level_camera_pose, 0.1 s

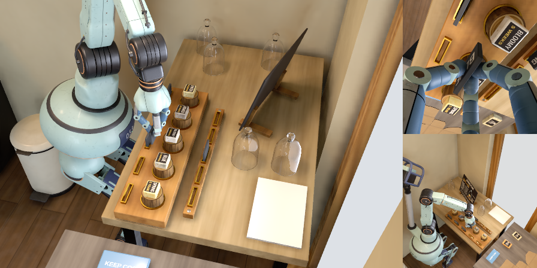R -124 871 851, -1 100 -7, 97 -1 -23, 3, tips 0 -12 146, 7 5 144, -6 5 144. Base. Camera 1013, 0 72 69, 100 0 0
R469718463499600493597499477003t500500500i500500500m500500500 B500500500

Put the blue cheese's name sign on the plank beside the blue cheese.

R462722456499600492597500477000t500509496i494495496m506495496
